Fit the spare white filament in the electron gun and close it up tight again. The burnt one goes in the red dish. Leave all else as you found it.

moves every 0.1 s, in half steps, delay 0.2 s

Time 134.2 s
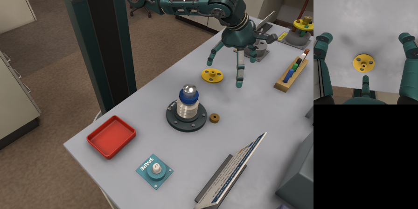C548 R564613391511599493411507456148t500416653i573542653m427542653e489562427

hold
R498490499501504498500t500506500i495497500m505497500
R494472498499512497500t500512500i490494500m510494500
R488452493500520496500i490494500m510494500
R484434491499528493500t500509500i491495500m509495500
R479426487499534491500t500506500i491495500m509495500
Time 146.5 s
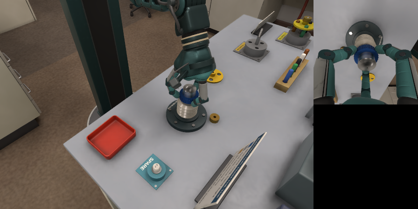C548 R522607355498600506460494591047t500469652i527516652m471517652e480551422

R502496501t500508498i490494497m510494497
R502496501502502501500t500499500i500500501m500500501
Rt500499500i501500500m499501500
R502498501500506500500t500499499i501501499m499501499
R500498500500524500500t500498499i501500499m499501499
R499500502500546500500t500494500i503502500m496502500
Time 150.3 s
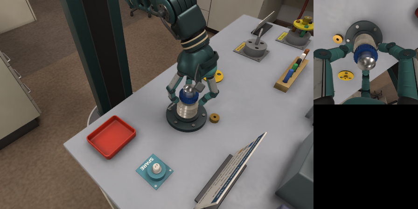C548 R522606355495600505426493567063t500460652i535520652m465520652e478551421

hold
hold
Rt500505500i496498500m504498500
hold
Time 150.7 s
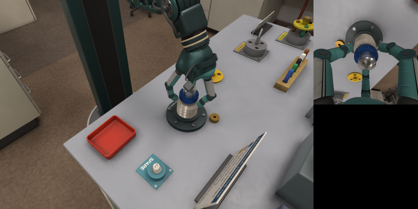C548 R522606355496600505433493574063t500460652i535520652m465520652e478551421

R499500502500498500500t500505500i496498500
Rt500505500i496498500m504498500
R500500500500498500500t500505500i496498500m504498500
R500500500500494500500t500501500i496498500
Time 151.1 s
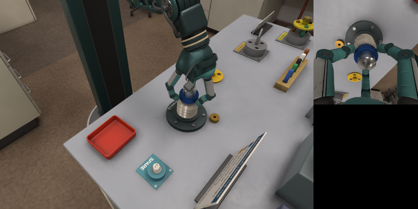C548 R522606355495600505433493574054t500465652i531518652m469518652e478551421

R500500500500476500500t500503499i497498499
R500500500500454500500t500509497i489494496m511494496
R500500500502426501500t500516495i482490493m518489493
R500500500502402501500t500518493i480488491m521488491
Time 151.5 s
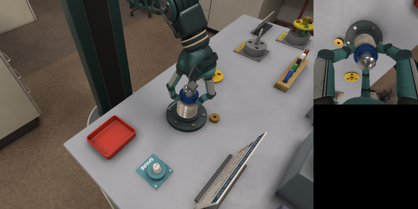C548 R522606355494600504422493562050t500467653i529517652m470517652e478551420

R500500500500390500500t500517494
R499500502500388500500i481489492
R499498502500388500500
R498498499500388500500
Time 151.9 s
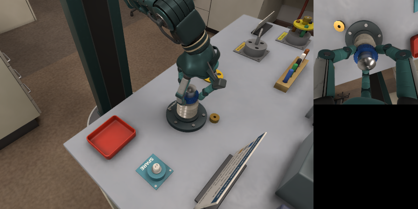C548 R522606355492600500400492503048t500468652i528516652m471517652e478548415

R498498499500388500500
R498498499502390501500
R498498499502388501500
R498498499500388500500
